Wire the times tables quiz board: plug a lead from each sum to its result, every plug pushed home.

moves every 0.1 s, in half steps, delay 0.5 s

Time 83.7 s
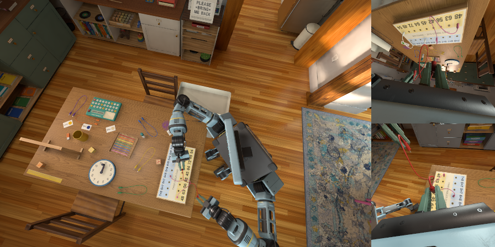C570 R505769267514570430402500480011e502747381 L530769226445571544438500422012e622752163

R502516452500502500500 L442506496
R499530436500512500500 L411518493500502500500
R496542433500526500500 L391526491
R496554441500538500500 L391534494500502500500
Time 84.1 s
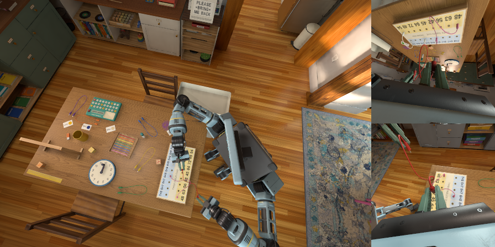C570 R505769267514570430402500480011e501747381 L530769226445571544438500422012e623752163

R495560453500546500500 L398540493498504501500e424518534
R492566462500550500500e495484450 L408550493500504503500e436522535
R493572470501552502500e483516442 L420558494
R491578474500552500500e474548434 L425568494500502500500
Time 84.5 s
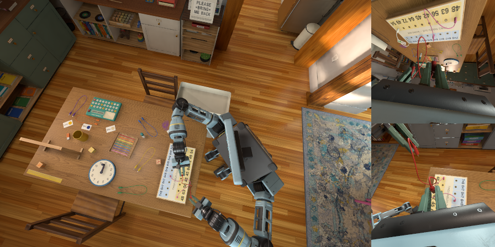C570 R505773256510571430401500486011e499745373 L516771225446571545437500422012e614753165

R489582478498556501500e474556425 L428582495500504500500
R490588485498558501500e484546417 L434600495500504500500
R492582491498554501500e492534421 L448612496498504501500
R495578494498542501500e497536430 L461618496498504501500
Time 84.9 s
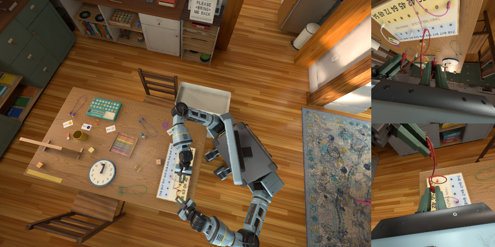C570 R504785248490571430401500514011e498740362 L497779224447571546435500424012e597757172

R496588495500526500500e493552451 L475618498
R497596497500512500500 L483610498
R499582498e496548480 L489586499
R502560499 L497564500
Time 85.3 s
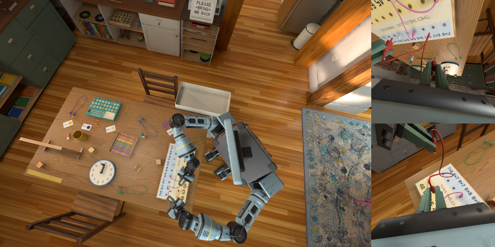C570 R503803243463571440414500552011e494750346 L482796223448571548433501426012e585767179

R500530500 L500532500
hold
hold
hold
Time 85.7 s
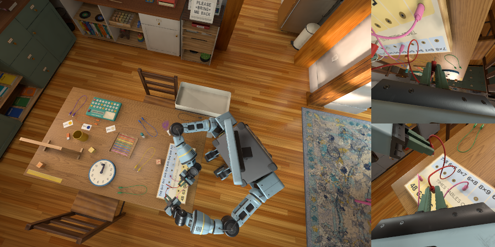C570 R502824242451571449428500569011e493761335 L475823222449571548431500427012e580780184

hold
hold
hold
R500498500
hold
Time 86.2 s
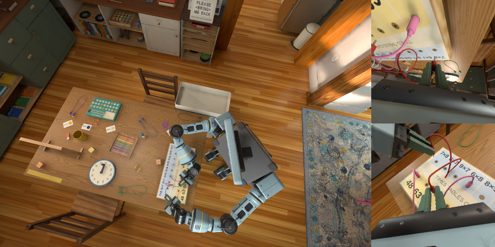C570 R502829241451571449428500569011e493765333 L475830222449571548431500427012e580785186

hold
R500502500 L500502500
R501512502502500496500 L499510506497500497500
R503522503503500495500 L496518511494500492500
R500524503 L496520508
R500522503502500499500 L500520503497500497500
R500518500 L502518499
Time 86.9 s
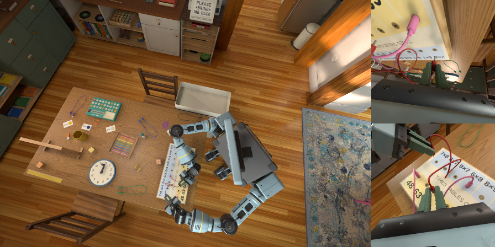C570 R502829241451571449427500569011e493765333 L475829222449571548431500427012e580785186

R502512499 L500512500
R500510500 L500510500
R500512500 L500510500
R500512500e500502497 L500512500
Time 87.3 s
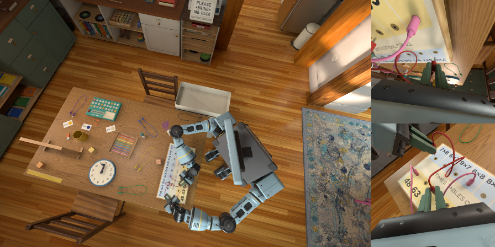C570 R502832242453572450428500569011e492767333 L475832224451574546431500427012e578785188

R500512500e500502497 L500514500
Re500500497
hold
hold
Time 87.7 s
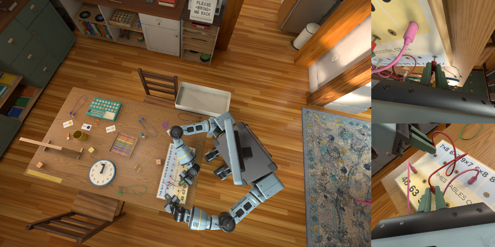C570 R502836242453573450428500569011e492769333 L475835224452574546431500427012e578786188

hold
R500508500 L503512497
R500514500 L503518497
R501518502 L503522497
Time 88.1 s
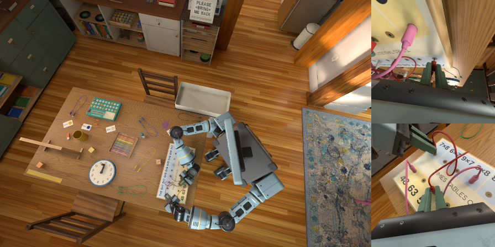C570 R502837242453572450427500569011e492770332 L474837224451574546431500427012e577787189

R501520502 L503526497
R501524502 L503532497
R501524502 L505534496
R501522502 L505530496
hold
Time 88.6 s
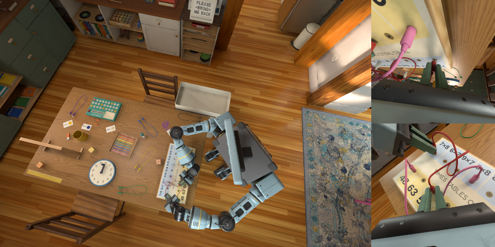C570 R502838242452572450428500569011e492770332 L475838224451574546431500427012e578788189

hold
R501508502 L503514497
R501498502 L503500497
R501496502 L503496497
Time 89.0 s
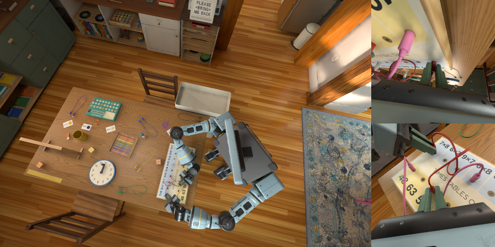C570 R502839242451571449428500569011e492772332 L475839224450573547431499427012e578789189

hold
hold
L501498502500500500500
hold
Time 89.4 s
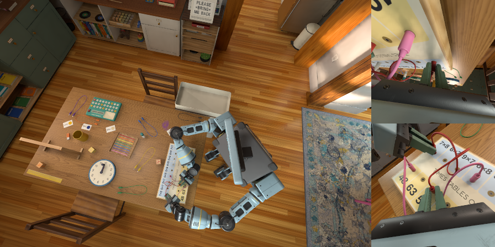C570 R502839242452571449428500569011e492772332 L475839224450573547431500427012e578789189

hold
hold
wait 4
R501496502500500500511 L500500500500500500510
hold
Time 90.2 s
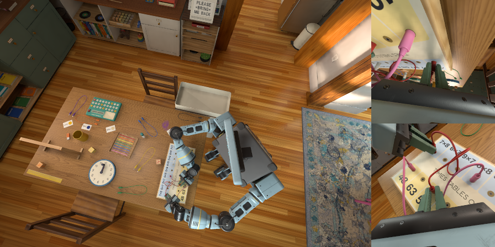C570 R502839242453573450428500569011e492771332 L475839224451574546431500427012e578788189

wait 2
R503500503 L503496497
R509486511 L516478484
R519470520 L530454470
R530456530 L542434457499498498500
R536448538502500499500e501466517 L547426453495494494500
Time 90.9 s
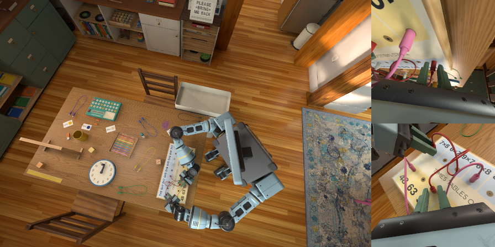C570 R503838242453573450428500569022e492771333 L475839224451574546431500427022e578788189

R536446538506502495500e501454514 L541438461489482486500
R532452536513506487500 L532452473485472479500
R524462529517510480500 L529456481481462471500
R519466523524512475510 L529446481479456465510
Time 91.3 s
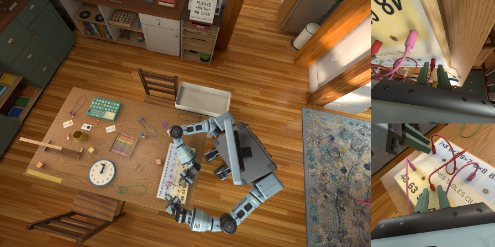C570 R504835244453573450427500569022e492769334 L478834221451574546431500427022e581786184

R516464523529512469500 L535446489480452460500
R516458523530514465500e507464499 L542448494484452459500
R515454524531516462500e507466499 L551454499488452458500
R516452523529516460500 L560460500491450455500
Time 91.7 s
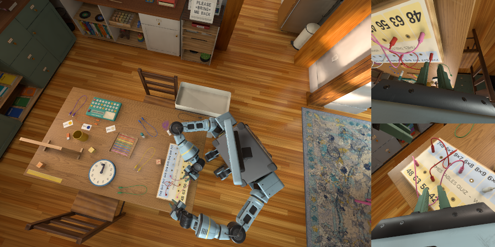C570 R511826251454575453428500570022e492761338 L486822213453580537439500421022e588774177

R514454527528516459500 L567468502496450454500
R514454533527516457500 L569468505501452455500
R516456538526516456500 L572470508506452454500
R516458541526514456500 L573470510509452454500
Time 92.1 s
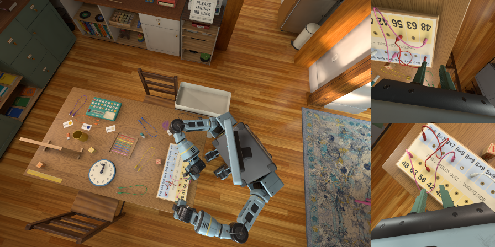C570 R515816258470592475436500577032e494754338 L494810210471595509472500404032e584757182

R516460544524514457500 L573472513513452456500e500490503
R516460544523516455500 L571472514517452458500
R517460546523516455500 L570470515521452459500
R516462544520514455500 L568472516525452461500
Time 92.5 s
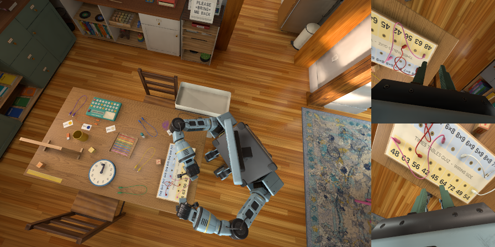C570 R518806263497600497446500584032e494750338 L508802210502600500508500400032e581748188

R515466540515514459500e496510527 L564474517528454464500
R512470537513512463500 L560474516527456470500
R510472534513510469500 L553476514525462477500
R509478526511508475500 L543482511520472481500
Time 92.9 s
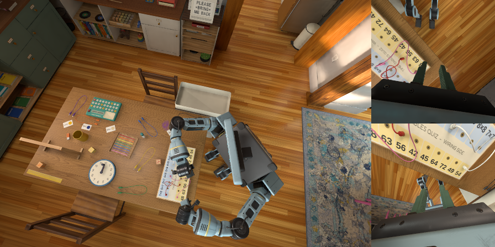C570 R521797273530595514456501590032e494752342 L523795213531594515543500410032e582746188

R504486515504504486500 L522490508512486490500
hold
R498500501500500500500 L500500500502500499500
hold
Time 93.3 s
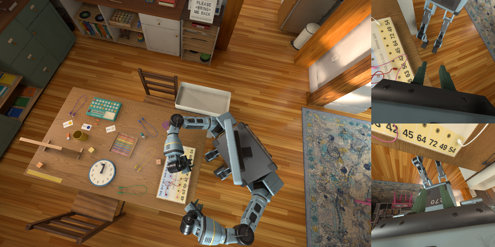C570 R524789282558579520466501594032e493755347 L537789216543579543571500429032e590748180

hold
B500500495
B500500486
R500500500 B500500475
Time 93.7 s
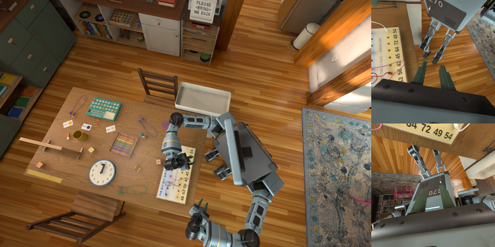C570 R525786285568571521469501595032e492757350 L543786218543571556579500439032e595750175

B500500466
B500500457
B500500449
B499501442
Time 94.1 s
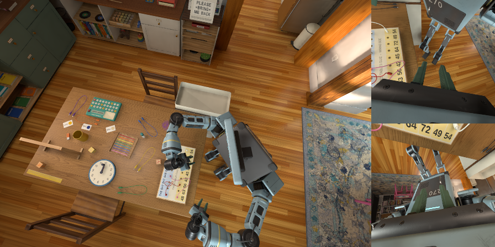C570 R525786286567571521470500595032e492756351 L542786218544570556579499439032e595750175

B499501436
B500500430
B500500425
B500500422
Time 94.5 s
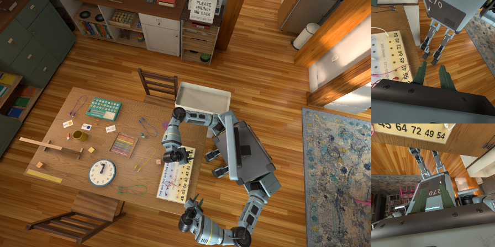C570 R523786295569571515479500598032e497756363 L534786226549570552573500432032e582750179

B500500419
B499501418
B499501418
B500500419
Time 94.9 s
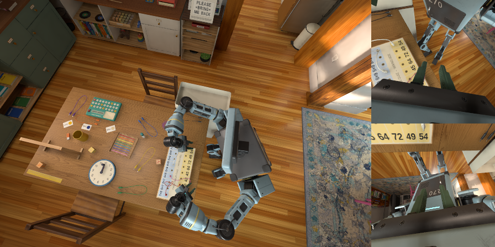C570 R524786311571571503495500600032e511756386 L523786241557570543561500421032e559750188

B500500422
B500500425
B500501430
B499501435
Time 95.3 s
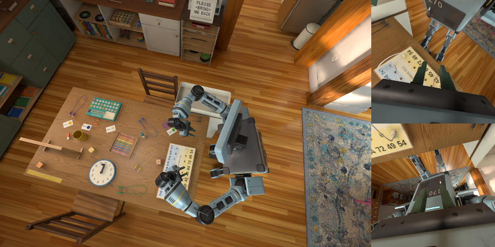C570 R528786335569571487519500598032e533756410 L511786267565570528540499409032e533750207

B499500442
B500500449
B500500458
B500500466
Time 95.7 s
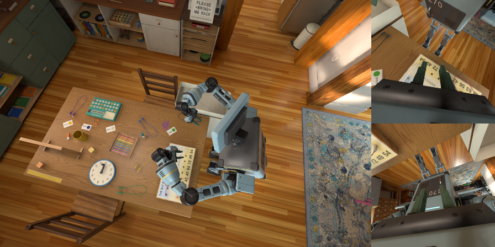C570 R537786357564571470542500591032e561756429 L505787295570570512518499402032e513750231

B500500476
B500500485
L500500500
hold
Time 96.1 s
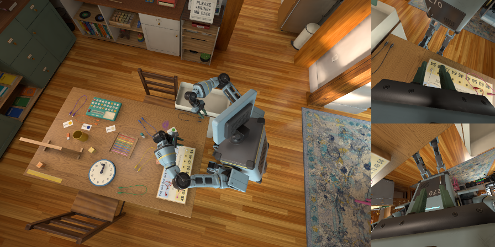C570 R550786373557571458559500581032e584756438 L506786319571570497497499400032e502750252

hold
hold
hold
R495522504 L519508513
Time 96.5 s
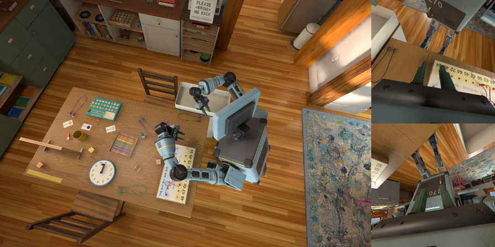C570 R556786379553571454565500576032e594756440 L507786329570570492489499401032e498750262

R491548505500496500500 L540518529500498500500
R489570509500484500500 L561528548500490500500
R487584513500470500500 L574534561500480500500
R486596514500460500500e456528474 L583540566500474500500
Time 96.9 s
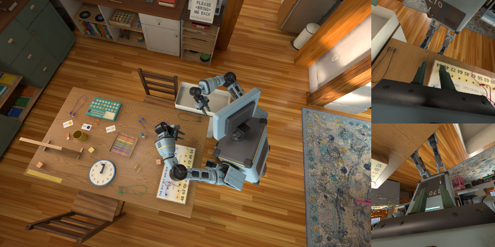C570 R556786379553571454565500576032e594756440 L507786329570570492489499401032e498750262

R484606518500454500500e451508465 L587540568502472499500
R484608518501452502500e443500456 L589540569502472499500
R486608517501454502500e446500454 L587540571500474500500
R487598516501462502500e450506456 L582538567500476500500
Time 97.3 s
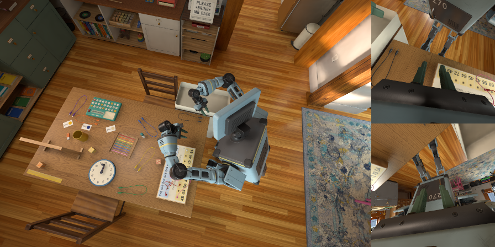C570 R554795380556571456562500579032e592761440 L515790335571571494492499400032e498751264

R490586513501470502500e465522467 L577536561503480500500
R494570508501482502500e478532479 L562530547502486499500
R495554504e488528489 L545520536500494500500
R498532501 L524512519
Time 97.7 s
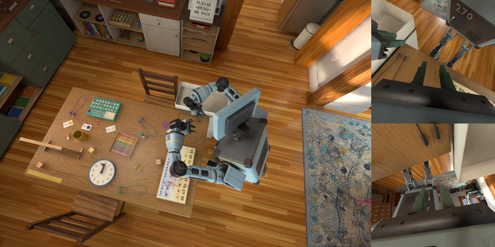C570 R551817383567570476533500594032e582765433 L533798349570571508511500401032e498753268

hold
L500500500
hold
R499504498500502500500
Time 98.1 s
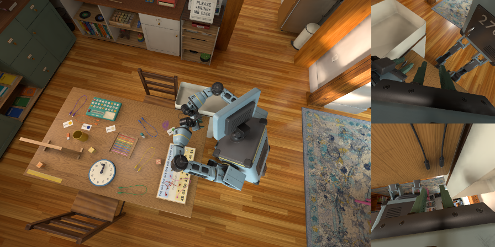C570 R549836386571570492511500599032e574769425 L549806362569571517525500403032e499753277

R495522497500510500500
R492542494500518500500
R493548495500516500500
R496544495498510501500
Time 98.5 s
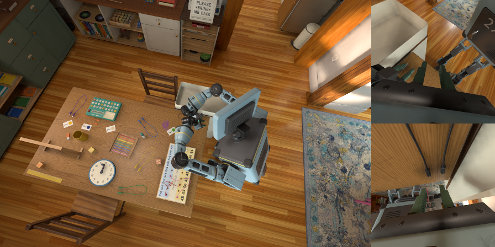C570 R549840386570571493511500599032e573771425 L552807364568571518526500403032e500754280

R497534497
R499524498
R500512500
hold
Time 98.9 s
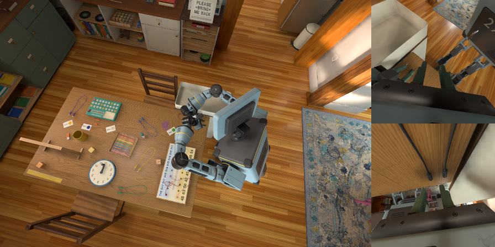C570 R548844385570571488517500598032e573774424 L552807364568571518526500403032e500754280

hold
R500504500500500500468
hold
hold
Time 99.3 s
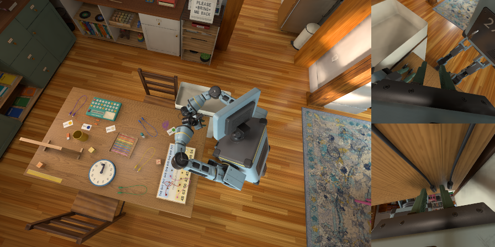C570 R547852385569571484522501598032e572779424 L552807364568571518526500403032e500754280

hold
hold
hold
R503488497498502501500
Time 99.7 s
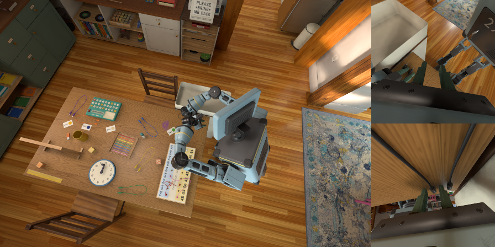C570 R547852385569571485522500598021e572779423 L552807364568571518525500403032e500754280

R503462497498504501500
R502436496500516500500
R504426492500532500500
R512420490499548498500e549452547
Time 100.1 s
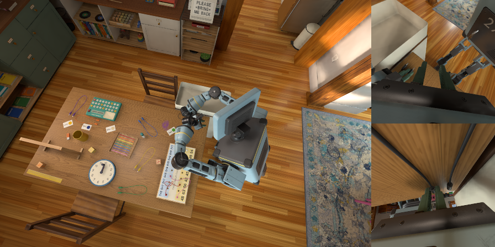C570 R547852385569571485522500598011e572779423 L552807364568571518526500403032e500754280

R524412485499560498500
R543420480500566500500
R566440474500566500500
R578464472499562498500 L501502504
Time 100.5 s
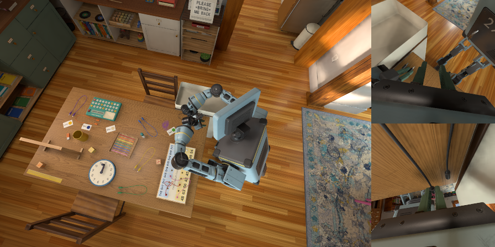C570 R548843384567571479530500595011e574775426 L552807364568571518526500403032e500754280

R575482474499552498500 L499506511
R567492478499536498500 L497522528
R563498482499518498500e571494519 L495540554
R548500489 L494560578
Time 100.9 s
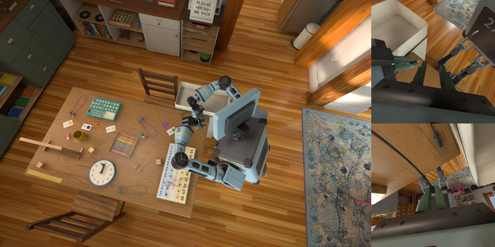C570 R555826381551572453568500573011e589765439 L552807364568571518526500403032e500754280

R523500497 L493574592500502500500
L494586590
L495590585
R500500500 L497584565501500502500
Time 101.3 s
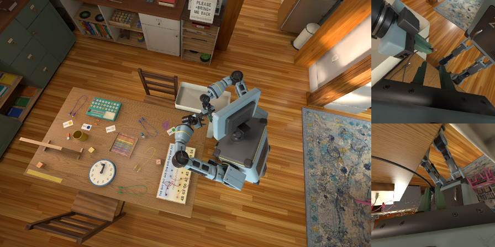C570 R570822376533571438588500547011e613763450 L552811369568571518525500403032e501755283

L498572541
L498550520
L498524507
hold
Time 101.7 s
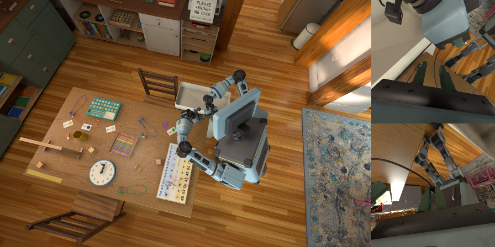C570 R575822375533571438589500546011e619762451 L550824385569571516524499403032e507767301

hold
hold
R497482513507490505500 L497496497
R495462525516478510500 L496494493
